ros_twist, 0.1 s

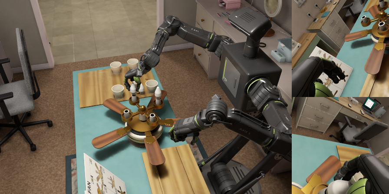R 555 -150 275, 1 0 -100, 81 -58 0, 25, tips 15 24 124, 24 65 125, 5 65 125, -10 41 56, -22 42 51. L 433 346 367, 0 -1 -100, -82 57 0, 49, tips 15 -15 124, 24 -78 125, 6 -79 126, -9 -40 66, -22 -39 60. Base. Camera 709 1088 1220, -14 -77 -63, -98 21 -4

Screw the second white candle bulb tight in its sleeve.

right_twist: {linear: {x: 0.000, y: 0.000, z: 0.000}, angular: {x: 0.04, y: 0.06, z: -2.11}}
right_gripper: {position: 0.010}
right_thumb: {thumb_x: 0.000, thumb_y: 0.000, thumb_z: 0.000}
right_index: {index_x: 0.000, index_y: 0.000, index_z: 0.000}
right_middle: {middle_x: 0.000, middle_y: 0.000, middle_z: 0.000}
right_ring: {ring_x: 0.003, ring_y: 0.017, ring_z: -0.004}
right_little: {little_x: 0.000, little_y: 0.000, little_z: 0.000}
left_twist: {linear: {x: 0.000, y: 0.000, z: 0.000}, angular: {x: 0.00, y: 0.00, z: 0.00}}
left_gripper: {position: 0.049}
left_thumb: {thumb_x: 0.000, thumb_y: 0.000, thumb_z: 0.000}
left_index: {index_x: 0.000, index_y: 0.000, index_z: 0.000}
left_middle: {middle_x: 0.000, middle_y: 0.000, middle_z: 0.000}
left_ring: {ring_x: 0.000, ring_y: 0.000, ring_z: 0.000}
left_little: {little_x: 0.000, little_y: 0.000, little_z: 0.000}
cmd_vel: {linear: {x: 0.000, y: 0.000}, angular: {z: 0.00}}
